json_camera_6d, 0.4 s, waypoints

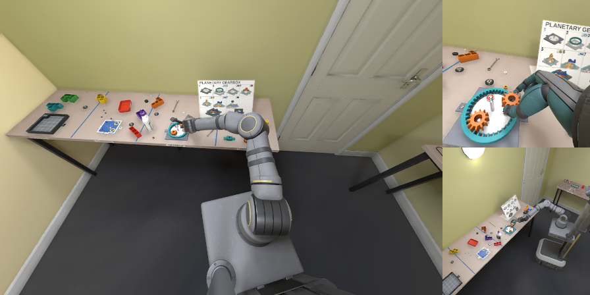R -224 -137 877, -57 29 77, 33 -78 54, 19, tips 13 17 105, 12 59 105, 6 38 52. Base. Camera 717, 0 -57 -82
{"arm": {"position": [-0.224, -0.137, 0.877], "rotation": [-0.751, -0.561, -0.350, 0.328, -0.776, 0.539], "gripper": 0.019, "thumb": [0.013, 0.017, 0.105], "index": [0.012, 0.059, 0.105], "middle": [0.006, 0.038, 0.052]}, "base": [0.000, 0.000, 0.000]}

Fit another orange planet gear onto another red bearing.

{"arm": {"position": [-0.224, -0.132, 0.885], "rotation": [-0.754, -0.556, -0.350, 0.325, -0.778, 0.537], "gripper": 0.003, "thumb": [0.013, 0.028, 0.102], "index": [0.014, 0.047, 0.103], "middle": [0.006, 0.038, 0.052]}, "base": [0.000, 0.000, 0.000]}
